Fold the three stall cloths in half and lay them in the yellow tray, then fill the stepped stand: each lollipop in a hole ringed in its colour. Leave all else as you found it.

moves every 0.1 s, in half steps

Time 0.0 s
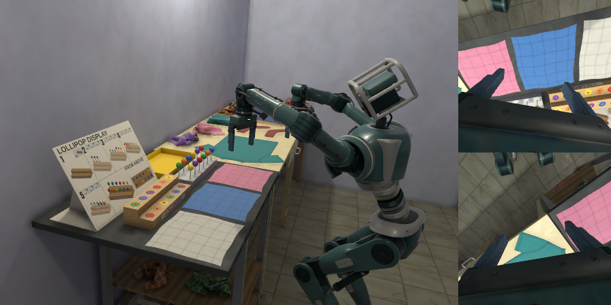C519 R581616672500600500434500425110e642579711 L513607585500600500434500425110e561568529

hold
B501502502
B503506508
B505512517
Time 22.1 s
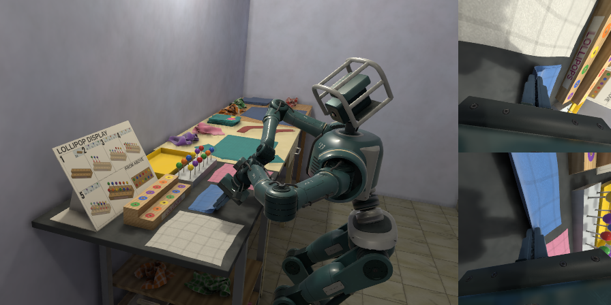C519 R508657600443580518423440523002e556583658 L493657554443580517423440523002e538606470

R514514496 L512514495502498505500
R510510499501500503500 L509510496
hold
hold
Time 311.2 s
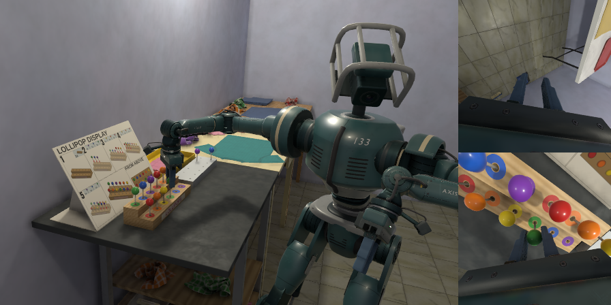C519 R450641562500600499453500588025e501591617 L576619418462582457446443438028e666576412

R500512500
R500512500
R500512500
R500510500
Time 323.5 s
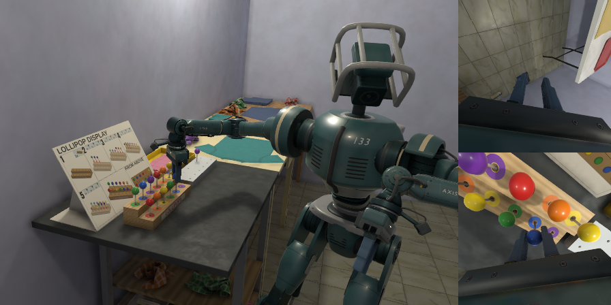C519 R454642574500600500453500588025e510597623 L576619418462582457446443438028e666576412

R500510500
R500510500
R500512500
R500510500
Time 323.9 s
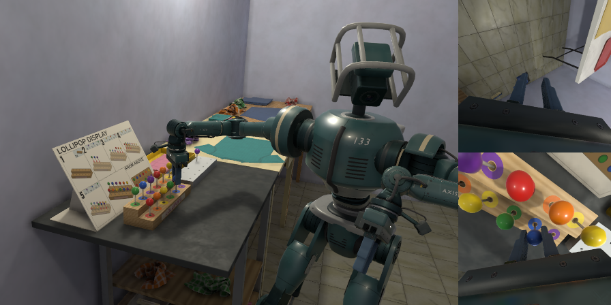C519 R453644574500600500453500588025e510598623 L576619418462582457446443438028e666576412

R500506500
R500504500
R500506500
hold
R500500500
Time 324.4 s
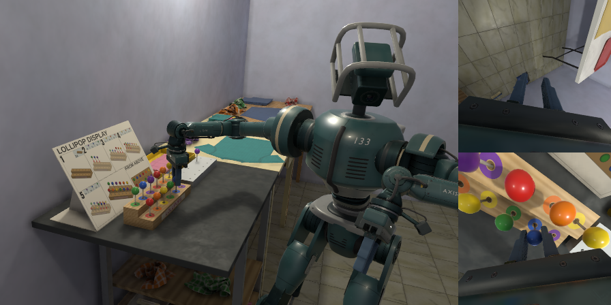C519 R454645574500600500453500588025e510598623 L576619418462582457446443438028e666576412

hold
hold
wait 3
R500500500500500500515
hold
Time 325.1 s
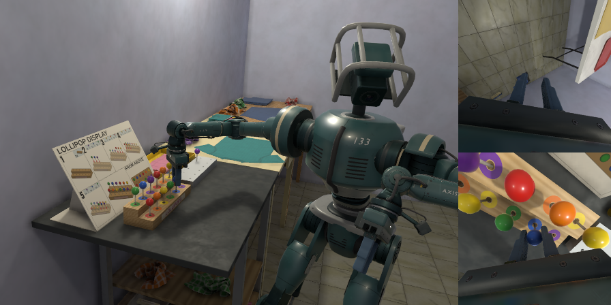C519 R454645574500600500453500588026e510598623 L576619418462582457446443438028e666576412

hold
hold
hold
hold
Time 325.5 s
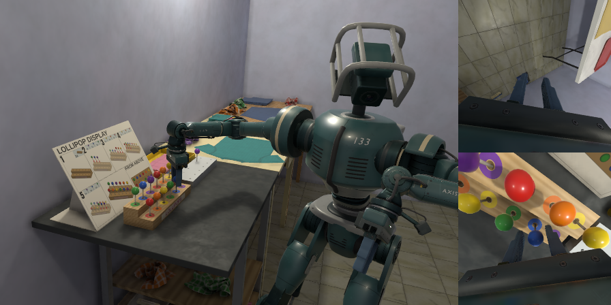C519 R454645574500600500453500588040e510598623 L576619418462582457446443438028e666576412

R500480500
R499456502
R503436511
R510432528
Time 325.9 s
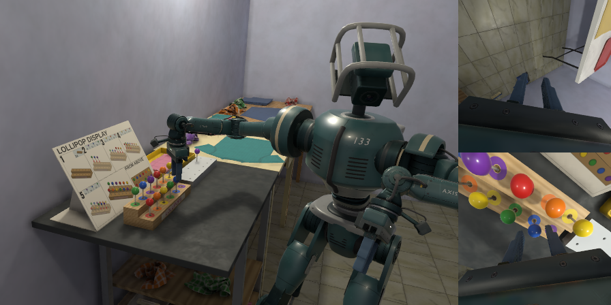C519 R454636575500600500453500588040e510598623 L576619418462582457446443438028e666576412

R519456556
R526486582
R526500594
R525502596e555518521
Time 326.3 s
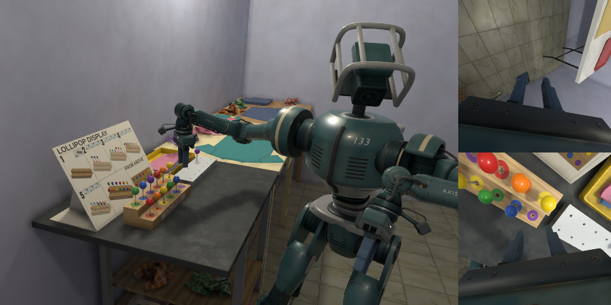C519 R458630591500600499453500588040e519604626 L576619418462582457446443438028e666576412

R521502596
R515502597
R508502598
R506502597
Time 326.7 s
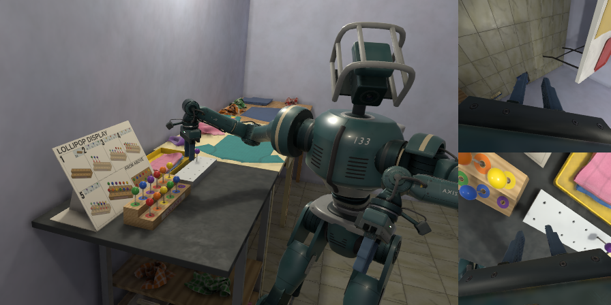C519 R461631613500600499453500588040e528605630 L576619418462582457446443438028e666576412

R506502597
R506500597
R506500597
R504502598
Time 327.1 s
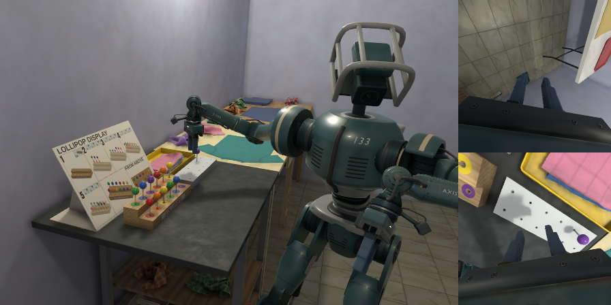C519 R463631634500600500453500588040e533603632 L576619418462582457446443438028e666576412

R504502598
R504502593
R506504585e489494499
R508506573e486500497
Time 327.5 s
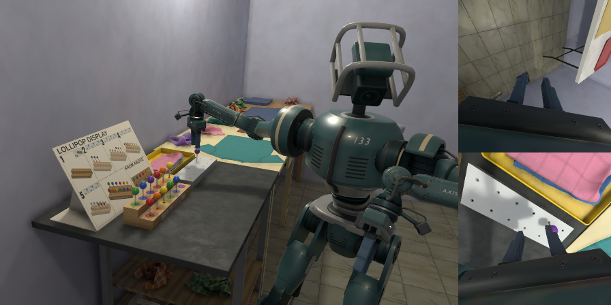C519 R464631655500600500453500588040e532600633 L576619418462582457446443438028e666576412

R507510554e492498498
R506510535
R504506518
R502502505500500500500
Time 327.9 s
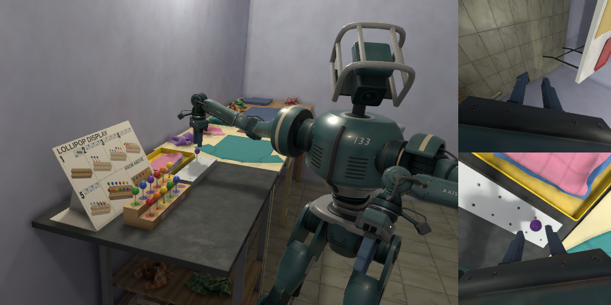C519 R466633663500600500453500588040e531599632 L576619418462582457446443438028e666576412

hold
hold
R498508499
R500520500
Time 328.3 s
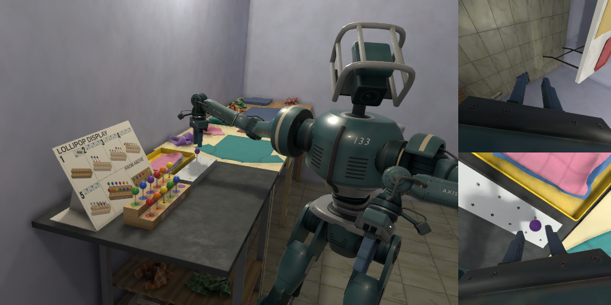C519 R466634663500600500453500588040e531599632 L576619418462582457446443438028e666576412

R501532503
R502538501
R500538500
R498532499
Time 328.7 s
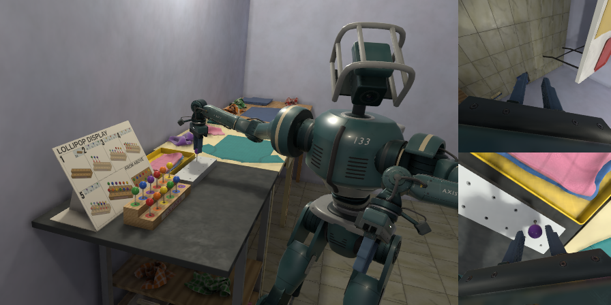C519 R466641664500600500453500588040e532602632 L576619418462582457446443438028e666576412

R500524500
R502516501
R500508500
hold
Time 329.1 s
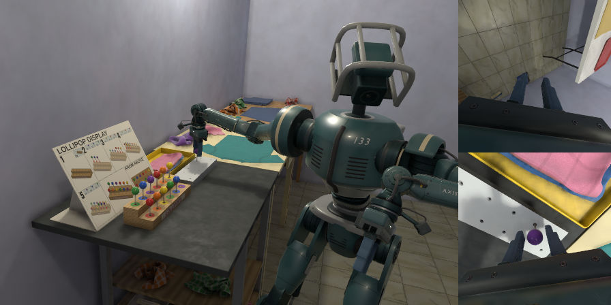C519 R466645664500600500453500588040e532603632 L576619418462582457446443438028e666576412

R500500500
R500500500499500502496
hold
R500500500500500500496
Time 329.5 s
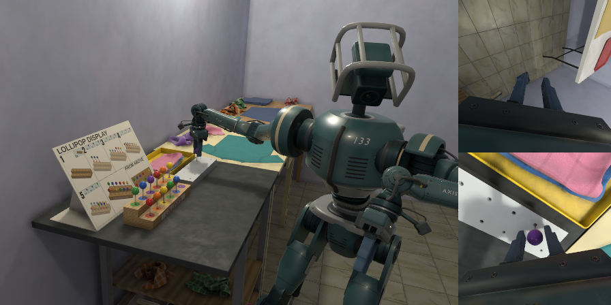C519 R466645664499600500453500588036e533604632 L576619418462582457446443438028e666576412

R500500500500500500496
hold
R500500500500500500496
hold
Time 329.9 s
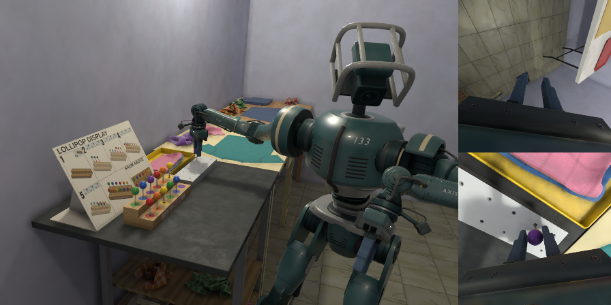C519 R466645663500600500453500588029e533604632 L576619418462582457446443438028e666576412

R500500500500500500496
hold
R500500500500500500496
hold
R500500500500500500496
R500500500500500500505
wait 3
R500484500
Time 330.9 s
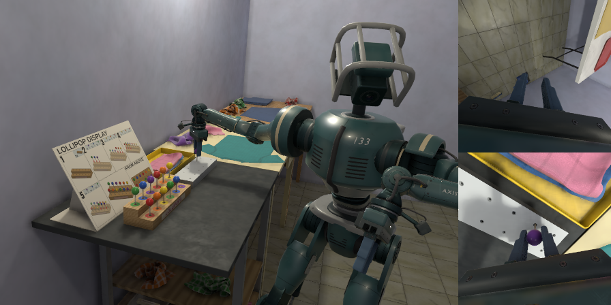C519 R466645663500600500453500588025e533604632 L576619418462582457446443438028e666576412

R500464500
R498444495503500499500
R499436486
R499454461e497500501
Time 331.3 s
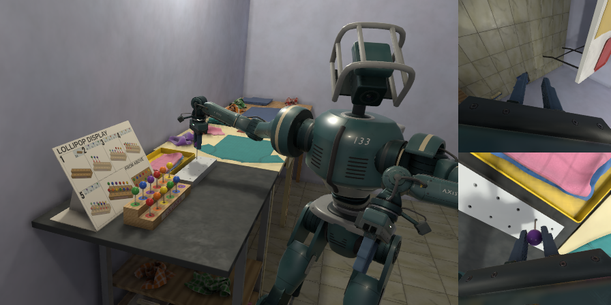C519 R466635662500600501453499588025e532600633 L576619418462582457446443438028e666576412

R496478436
R496494425
R495498422
R495500422
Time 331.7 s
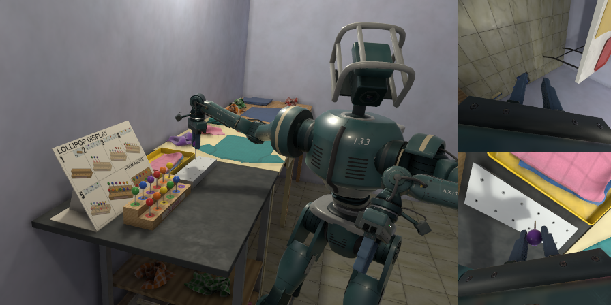C519 R465631647500600501453499588025e533604632 L576619418462582457446443438028e666576412

R495500422
R495500422
R495500422
R493500421
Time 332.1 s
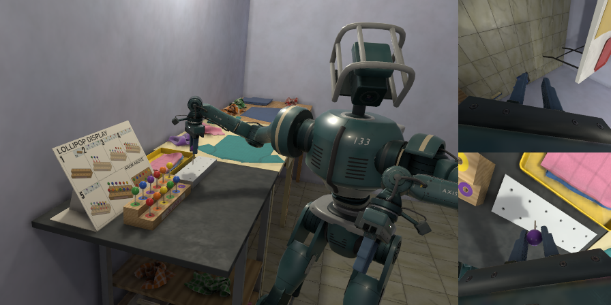C519 R464631630500600501453499588025e532607630 L576619418462582457446443438028e666576412

R493498421
R495498422
R495498422
R492498423e475488496
